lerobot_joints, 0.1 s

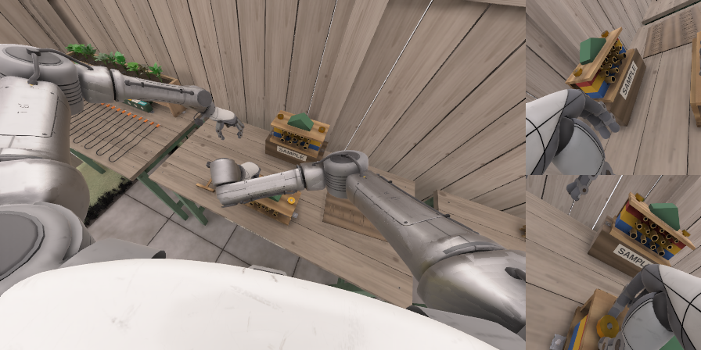R joints 65 1 -94 91 35 -105 137, 503 151 127, 0 0 -100, 87 -50 0, 15, tips 15 29 133, 18 71 135, 7 48 68, -11 47 60. L joints 75 63 -96 91 116 -28 -36, 681 272 200, 0 0 -100, -48 88 -1, 59, tips 12 -13 134, 26 -88 135, 7 -88 135, -11 -44 72. Torso joints 903. Base. Camera 127 17 769, 54 10 -83, 19 -98 0
{"right_j1.pos": 64.7, "right_j2.pos": 0.6, "right_j3.pos": -94.1, "right_j4.pos": 90.6, "right_j5.pos": 35.4, "right_j6.pos": -104.6, "right_j7.pos": 137.3, "right_grip.pos": 14, "right_thumb_x.pos": 15.0, "right_thumb_y.pos": 28.6, "right_thumb_z.pos": 133.4, "right_index_x.pos": 17.9, "right_index_y.pos": 70.7, "right_index_z.pos": 134.8, "right_middle_x.pos": 6.8, "right_middle_y.pos": 48.4, "right_middle_z.pos": 68.0, "right_ring_x.pos": -10.6, "right_ring_y.pos": 47.1, "right_ring_z.pos": 60.1, "left_j1.pos": 75.2, "left_j2.pos": 62.6, "left_j3.pos": -96.1, "left_j4.pos": 91.3, "left_j5.pos": 115.5, "left_j6.pos": -27.5, "left_j7.pos": -36.1, "left_grip.pos": 57, "left_thumb_x.pos": 12.5, "left_thumb_y.pos": -13.3, "left_thumb_z.pos": 133.9, "left_index_x.pos": 26.1, "left_index_y.pos": -88.0, "left_index_z.pos": 135.4, "left_middle_x.pos": 7.0, "left_middle_y.pos": -88.3, "left_middle_z.pos": 135.1, "left_ring_x.pos": -10.8, "left_ring_y.pos": -43.6, "left_ring_z.pos": 71.5, "t1.pos": 903.3, "forward.pos": 0.0, "left.pos": 0.0, "turn_left.pos": 0.0}

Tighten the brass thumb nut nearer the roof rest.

{"right_j1.pos": 64.7, "right_j2.pos": 0.4, "right_j3.pos": -93.9, "right_j4.pos": 90.3, "right_j5.pos": 35.5, "right_j6.pos": -104.7, "right_j7.pos": 137.4, "right_grip.pos": 16, "right_thumb_x.pos": 15.0, "right_thumb_y.pos": 26.6, "right_thumb_z.pos": 133.4, "right_index_x.pos": 17.9, "right_index_y.pos": 73.7, "right_index_z.pos": 134.8, "right_middle_x.pos": 6.8, "right_middle_y.pos": 47.9, "right_middle_z.pos": 68.4, "right_ring_x.pos": -10.6, "right_ring_y.pos": 46.4, "right_ring_z.pos": 60.4, "left_j1.pos": 75.2, "left_j2.pos": 62.6, "left_j3.pos": -96.1, "left_j4.pos": 91.3, "left_j5.pos": 115.6, "left_j6.pos": -27.5, "left_j7.pos": -36.1, "left_grip.pos": 56, "left_thumb_x.pos": 12.2, "left_thumb_y.pos": -13.6, "left_thumb_z.pos": 133.8, "left_index_x.pos": 26.1, "left_index_y.pos": -88.2, "left_index_z.pos": 135.4, "left_middle_x.pos": 7.0, "left_middle_y.pos": -88.4, "left_middle_z.pos": 135.0, "left_ring_x.pos": -10.8, "left_ring_y.pos": -43.6, "left_ring_z.pos": 71.6, "t1.pos": 903.3, "forward.pos": 0.0, "left.pos": 0.0, "turn_left.pos": 0.0}
